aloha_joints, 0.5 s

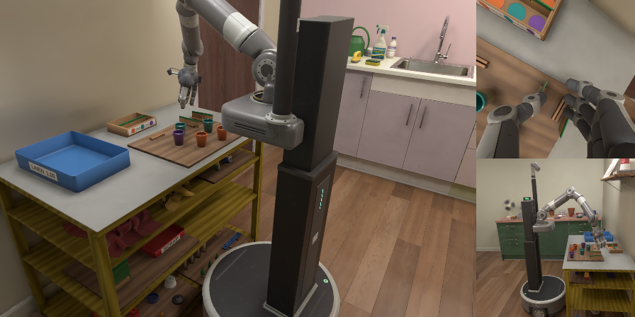R joints -9 52 -41 96 48 48 -16, 667 -207 910, 24 0 -97, 48 -87 12, 31, tips 0 -28 175, 30 27 178, 0 26 178, -30 27 178. Torso joints 815. Base. Camera -483 980 1433, 51 -73 -45, -82 -58 2
[-0.153, 0.907, -0.722, 1.682, 0.829, 0.845, -0.275, 0.21, 0.000, -0.028, 0.175, 0.030, 0.027, 0.178, 0.000, 0.026, 0.178, -0.030, 0.027, 0.178, 0.815, 0.000, 0.000, 0.000]

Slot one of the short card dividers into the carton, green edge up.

[-0.096, 0.913, -0.786, 1.762, 0.908, 0.807, -0.135, 0.21, 0.000, -0.028, 0.175, 0.030, 0.027, 0.178, 0.000, 0.026, 0.177, -0.030, 0.027, 0.178, 0.815, 0.000, 0.000, 0.000]
